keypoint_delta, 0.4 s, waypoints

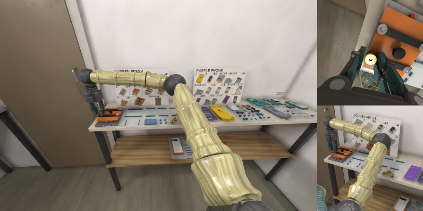R -390 368 587, 0 100 -1, 99 0 13, 31. Base. Head -35 28. Camera 433, 0 48 88, 100 0 0

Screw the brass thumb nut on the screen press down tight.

R500501500515500512486499487
